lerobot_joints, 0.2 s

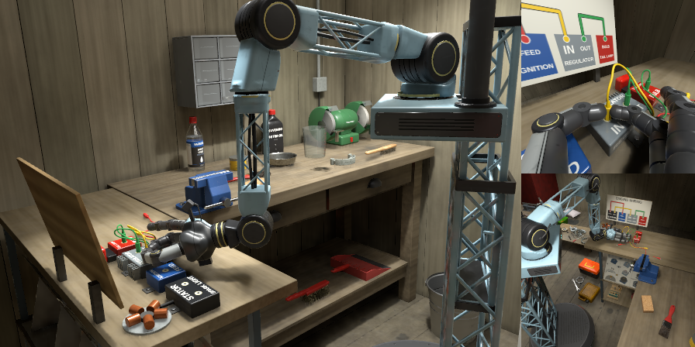R joints -48 74 3 103 34 -77 87, 670 508 53, 94 27 -21, 27 -96 -2, 4, tips 0 -14 157, 30 96 176, 0 12 159, -30 96 176. Torso joints 715. Base. Camera 32 1384 510, 34 -91 -25, -94 -34 -4
{"j1.pos": -48.3, "j2.pos": 74.1, "j3.pos": 3.1, "j4.pos": 103.2, "j5.pos": 34.0, "j6.pos": -77.1, "j7.pos": 87.0, "grip.pos": 2, "thumb_x.pos": 0.0, "thumb_y.pos": -14.4, "thumb_z.pos": 156.9, "index_x.pos": 30.3, "index_y.pos": 95.9, "index_z.pos": 175.8, "middle_x.pos": 0.0, "middle_y.pos": 12.5, "middle_z.pos": 159.5, "ring_x.pos": -30.3, "ring_y.pos": 95.8, "ring_z.pos": 175.8, "t1.pos": 714.9, "forward.pos": 0.0, "left.pos": 0.0, "turn_left.pos": 0.0}

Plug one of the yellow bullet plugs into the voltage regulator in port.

{"j1.pos": -48.3, "j2.pos": 74.1, "j3.pos": 3.2, "j4.pos": 103.3, "j5.pos": 34.0, "j6.pos": -76.9, "j7.pos": 87.0, "grip.pos": 0, "thumb_x.pos": 0.0, "thumb_y.pos": -9.4, "thumb_z.pos": 154.4, "index_x.pos": 30.3, "index_y.pos": 95.6, "index_z.pos": 175.9, "middle_x.pos": 0.0, "middle_y.pos": 3.9, "middle_z.pos": 155.0, "ring_x.pos": -30.3, "ring_y.pos": 95.5, "ring_z.pos": 176.0, "t1.pos": 714.6, "forward.pos": 0.0, "left.pos": 0.0, "turn_left.pos": 0.0}
